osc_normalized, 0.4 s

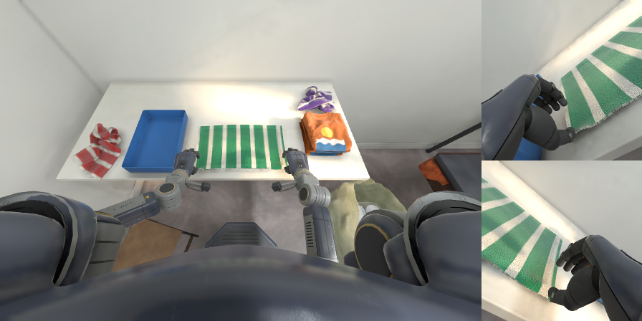R 414 -195 52, 41 1 -91, 91 4 41, 36, tips 15 21 124, 21 73 126, 4 72 125, -12 72 122, -28 75 109. L 413 193 47, 40 -2 -92, -92 3 -40, 36, tips 15 -21 124, 21 -72 125, 4 -73 125, -12 -73 121, -28 -75 109. Base. Head 0 62. Camera 95 1 667, 47 0 -88, 0 -100 0

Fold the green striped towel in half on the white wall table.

[0.245, 0.014, 0.148, -0.001, 0.173, -0.014, 0.25, 0.000, 0.000, 0.000, 0.000, 0.000, 0.000, 0.000, 0.000, 0.000, 0.000, 0.000, 0.000, 0.000, 0.000, 0.000, 0.243, 0.010, 0.168, 0.009, 0.175, 0.007, 0.24, 0.000, 0.000, 0.000, 0.000, 0.000, 0.000, 0.000, 0.000, 0.000, 0.000, 0.000, 0.000, 0.000, 0.000, 0.000, 0.000, 0.000, 0.000, 0.000, 0.000]
